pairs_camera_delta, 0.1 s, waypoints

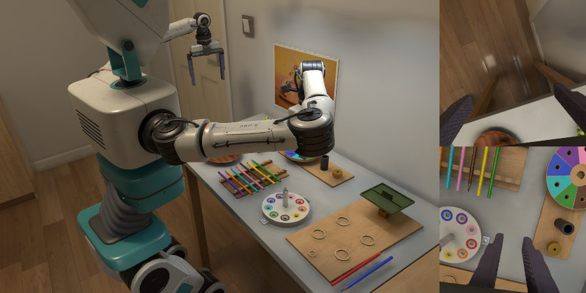R 274 18 1057, 9 86 50, 82 -35 45, 30. L -52 -305 1545, 9 86 50, 94 -24 24, 128. Base. Camera 702, -9 -86 -50

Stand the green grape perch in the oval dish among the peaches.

R: position x=+73 y=+28 z=-64 rotation rx=-0.1 ry=+1.6 rz=+0.8 | L: position x=+0 y=+1 z=-1 rotation rx=+0.2 ry=+0.6 rz=+0.5 | base forward=+0 left=+0 turn_left=+0.0
